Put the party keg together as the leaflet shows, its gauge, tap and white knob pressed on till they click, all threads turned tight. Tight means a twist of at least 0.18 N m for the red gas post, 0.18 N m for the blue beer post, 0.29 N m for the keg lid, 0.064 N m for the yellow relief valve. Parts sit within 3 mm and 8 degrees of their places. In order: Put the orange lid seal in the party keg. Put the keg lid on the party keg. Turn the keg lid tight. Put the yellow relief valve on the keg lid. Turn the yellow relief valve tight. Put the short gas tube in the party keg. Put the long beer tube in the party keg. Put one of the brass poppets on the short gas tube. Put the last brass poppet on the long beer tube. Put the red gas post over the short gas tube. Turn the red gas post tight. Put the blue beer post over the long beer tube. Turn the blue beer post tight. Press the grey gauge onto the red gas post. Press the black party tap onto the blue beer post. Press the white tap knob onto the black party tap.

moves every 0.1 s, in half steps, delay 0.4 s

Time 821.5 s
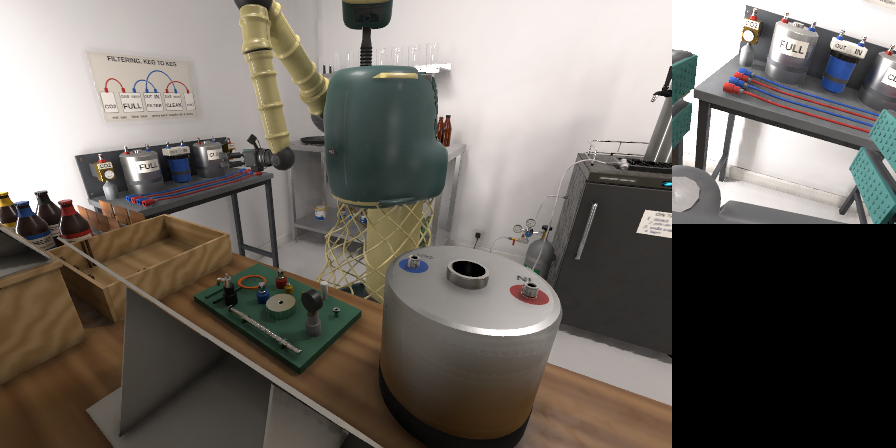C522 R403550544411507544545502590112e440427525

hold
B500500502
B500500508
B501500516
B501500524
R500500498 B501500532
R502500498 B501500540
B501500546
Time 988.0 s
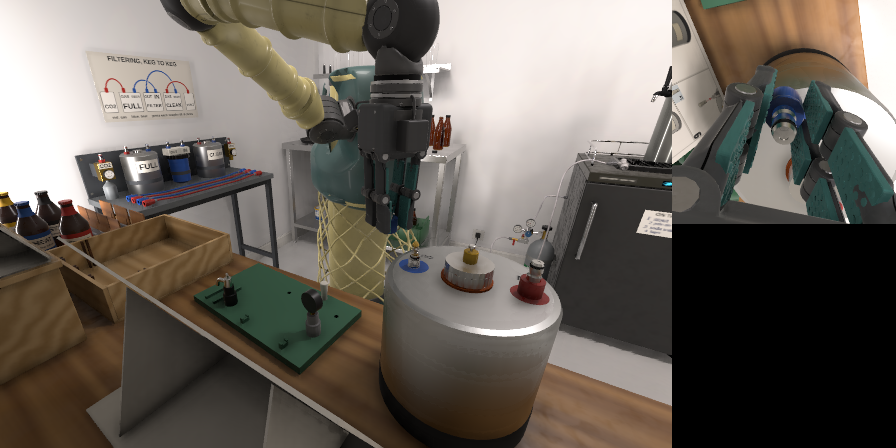C522 R523538353499600500587500550023e434453429

hold
hold
hold
R500502502
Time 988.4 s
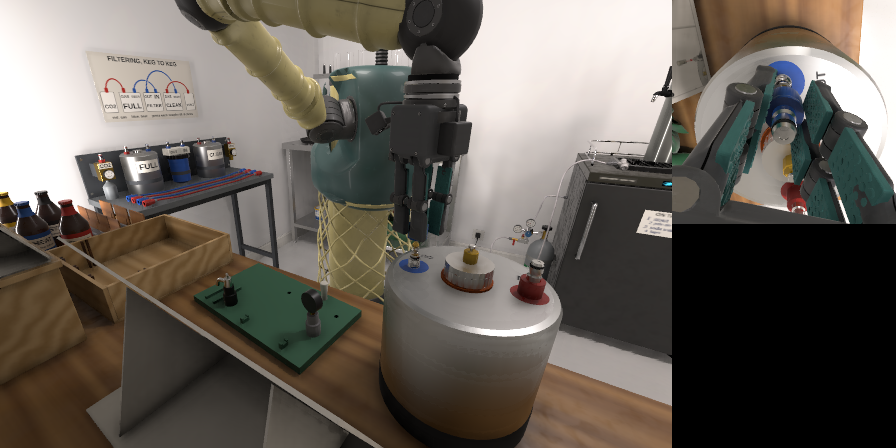C522 R529540349500600500580500559023e440454425

R500510502
R500522500
R500530500
R500532500
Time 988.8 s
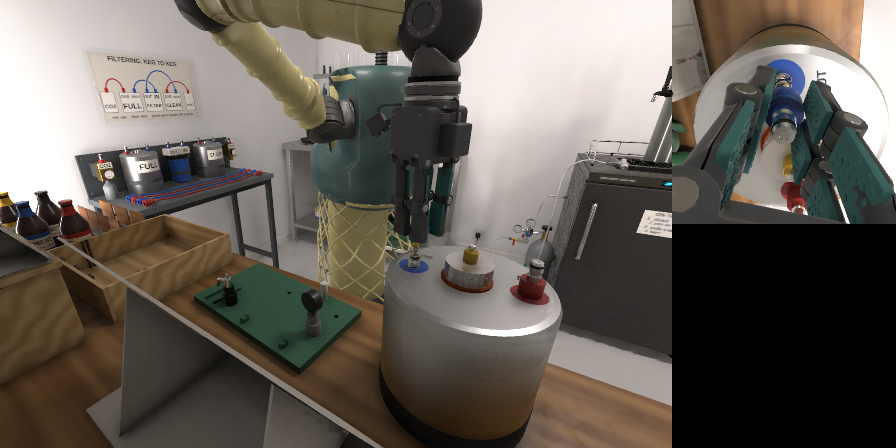C522 R529540349500600500581500559023e440454425

R500528500
R502522502
R502516502
R500510500
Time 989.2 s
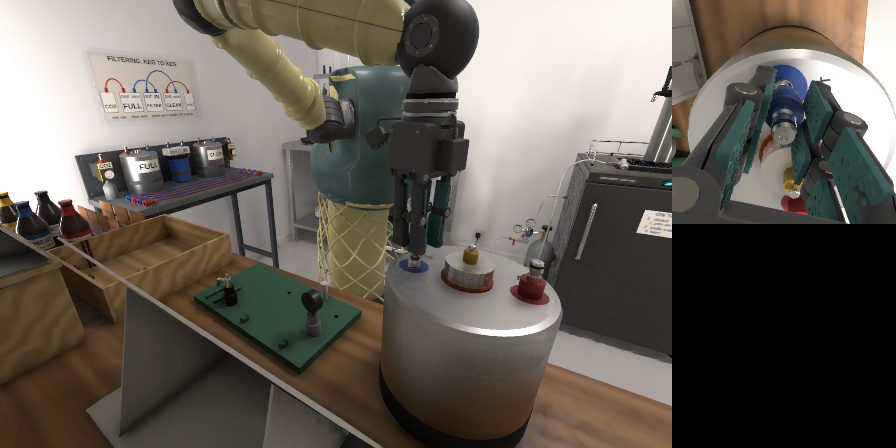C522 R529545349500600500581500559023e440455424

R502504500
hold
hold
R502504500500544500500
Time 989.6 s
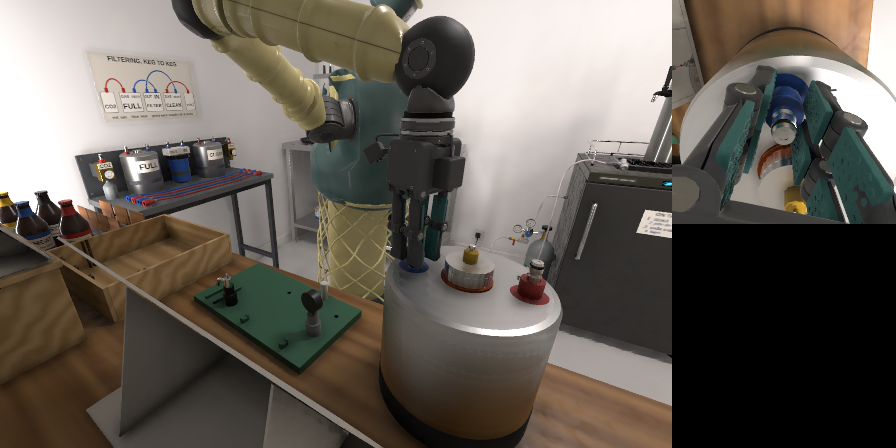C522 R529549349500600500581500559023e440457423

R502502500500588500500e522468509
R502502500500606500500
R502502500500608498500
R502502500500610498500e530462511
R502502500500612498500
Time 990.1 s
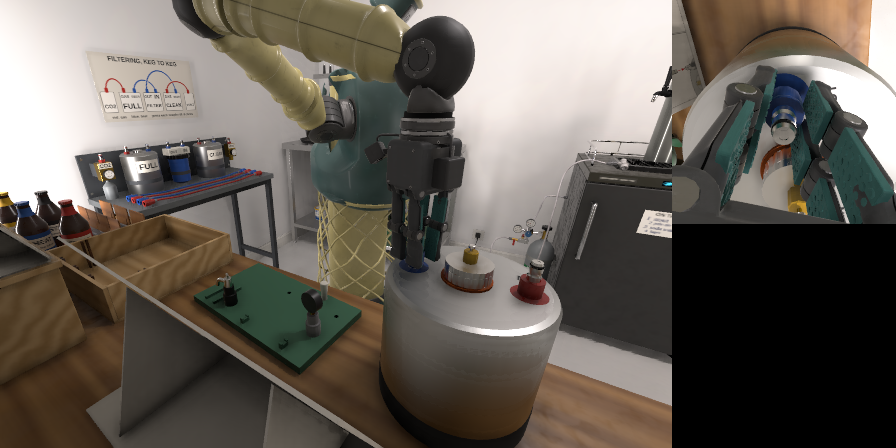C522 R529549349500600500587500549023e441457423

R504500500500612498500
R504500500500612498500e541458516
R504500500500614498500
R504500500500616498500e551456518
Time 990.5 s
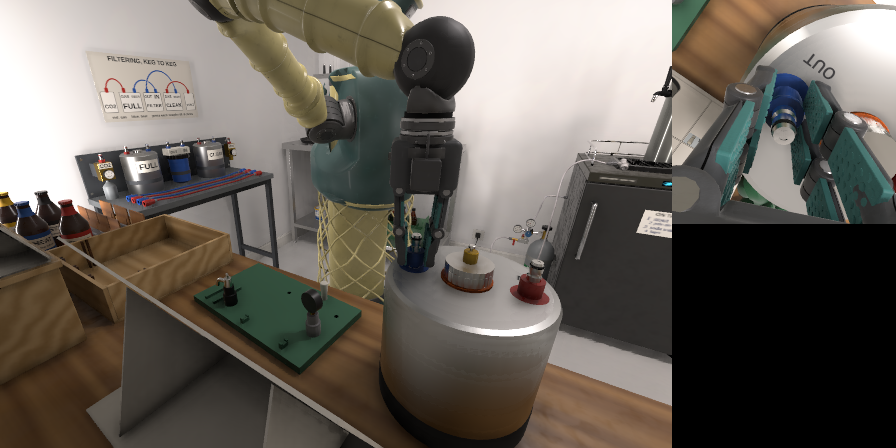C522 R529549349500600500596500471023e447448425

R504500500498618498500
R504500500498618500500e561456519
R504500500500616500500e567456521
R504500500500616498500
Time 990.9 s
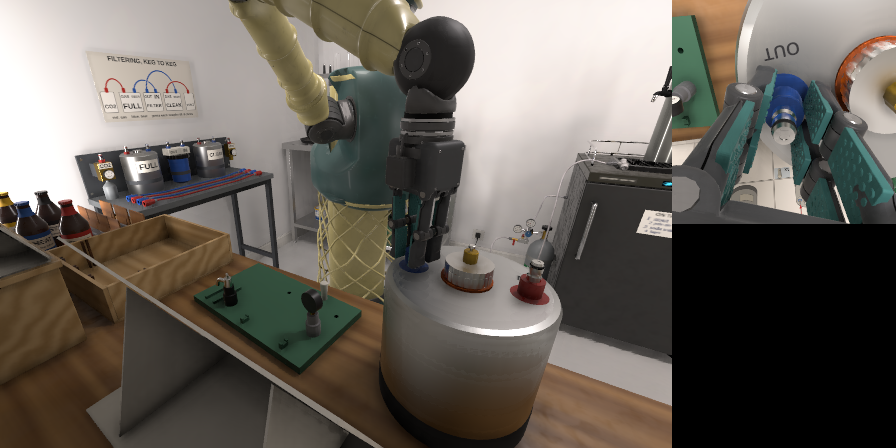C522 R529549349500600500532500405023e458437429

R504500500498618500500e579462524
R504500500500618500500e585464524
R506500500500614498500
R506500500498608498500
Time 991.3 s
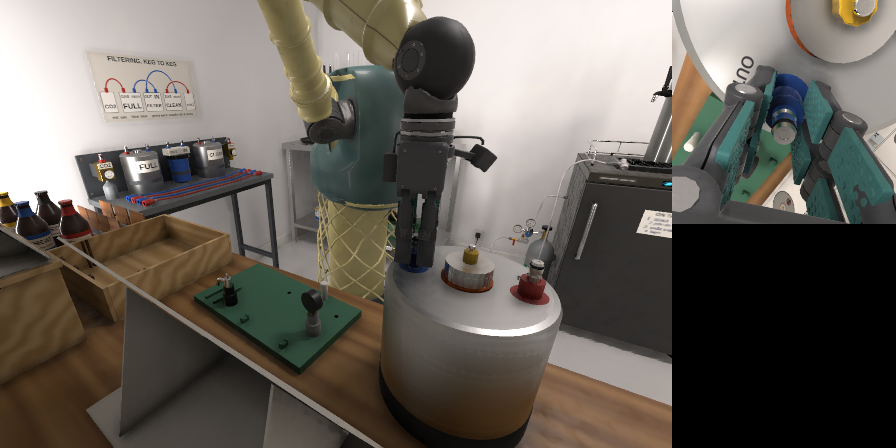C522 R529549349500600500457500410023e468430433

R506500500498604498500e553486514
R506500500500602498500e524496505
R506500500500602498500e504500500
R504500500500602498500e498500498
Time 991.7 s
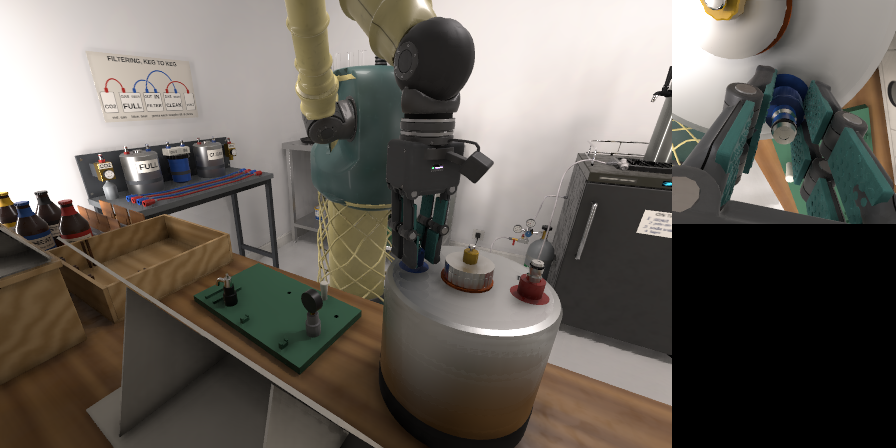C522 R528550349500600500401500486023e488422438

R506500500498602498500e496500498
R506500500498602498500e494500500
R506500500498602496500e494502500
R506500500498590496500e496500500
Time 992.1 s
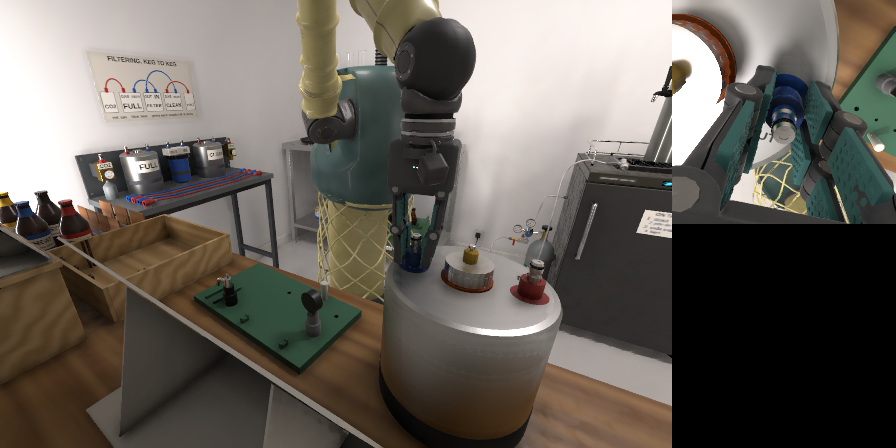C522 R528550349499600500414499551023e492421439

R506500500498552496500
hold
hold
R502500500500500500500
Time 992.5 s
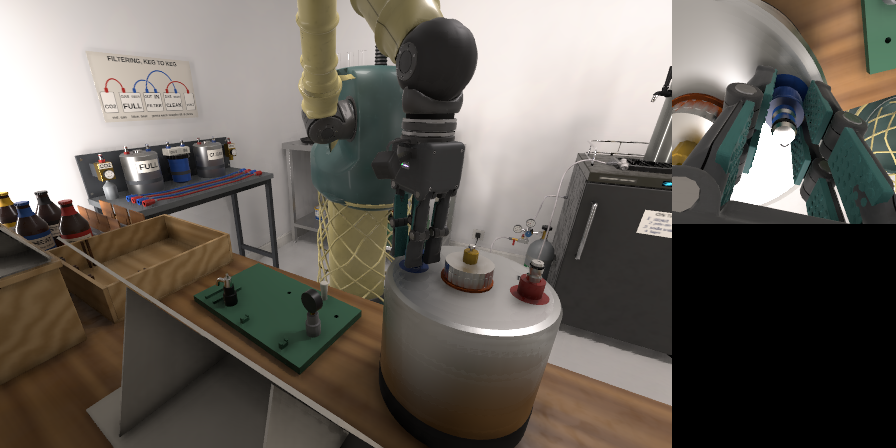C522 R528550349499600501482499598023e492421439

hold
hold
hold
hold
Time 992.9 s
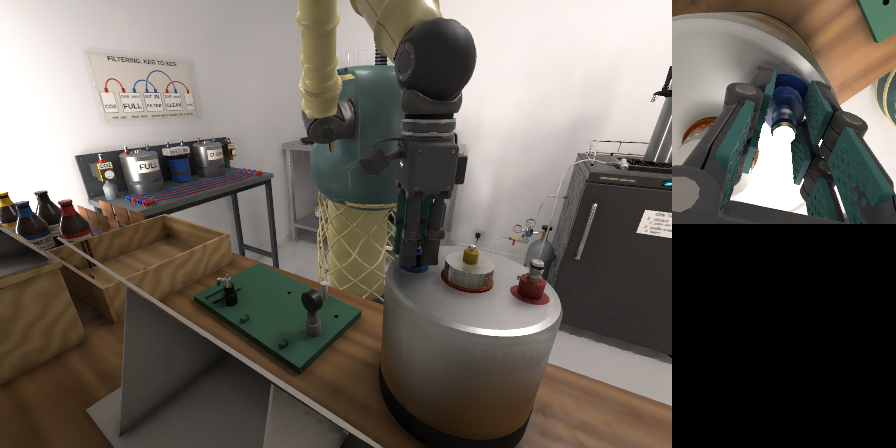C522 R528550349499600500497500600023e492421439

R500500500500500500500
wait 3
R502500500500500500510
R502500500500500500509
hold
hold
R500498502498480500500
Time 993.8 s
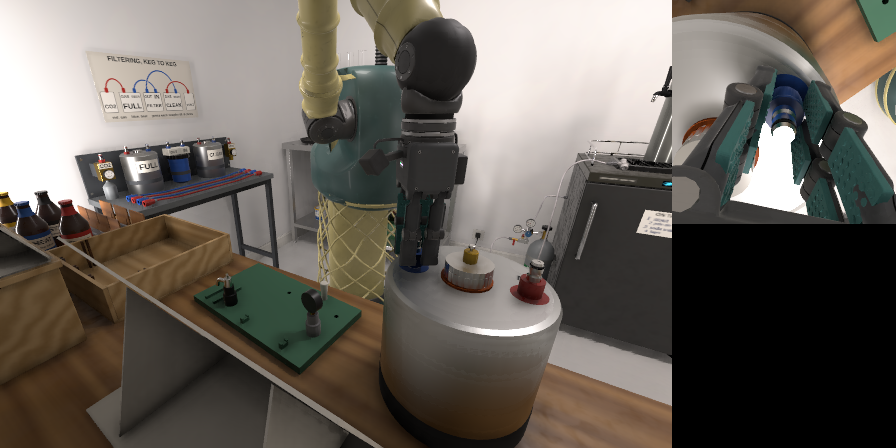C522 R528550349499600501497499600023e492421439

R502498500498434500500
R502500500500398500500
R498502500500388500500
R498500500500386500500e421532478
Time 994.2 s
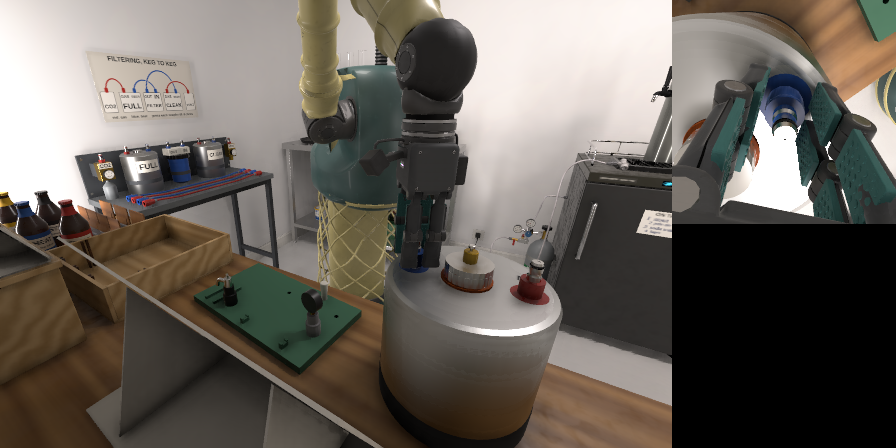C522 R528550349499600500496499600032e491421439

R502498500500384500500
R502498502500386500500
R500500500500386502500e437540479
R500500500500386502500
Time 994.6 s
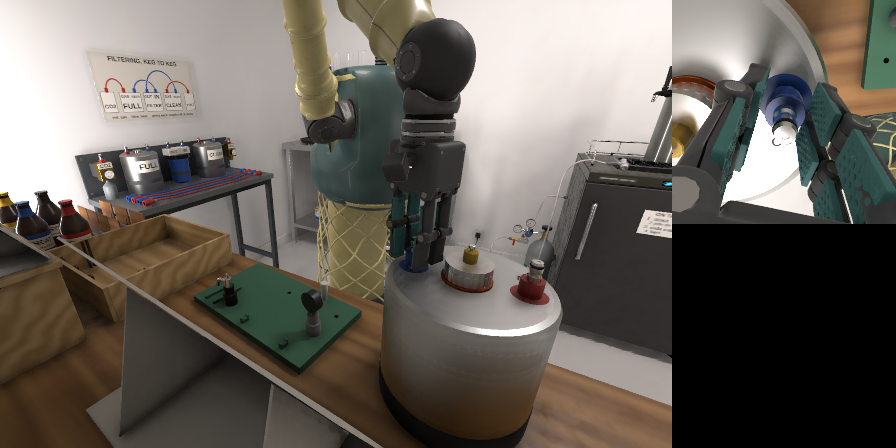C522 R528550349500600500430500571032e474427434

R502500502500384500500e447544482
R500500502500386500500
R500500500500386500500
R500500500500386500500
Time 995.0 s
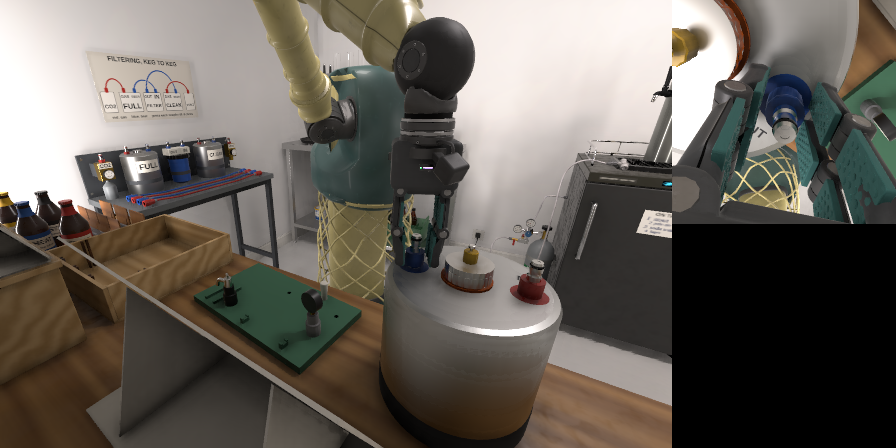C522 R529549349499600500400499493032e460436430

R500502500500388502500e465540484
R502500502500392502500
R504500502500392500500
R500500500500390500500
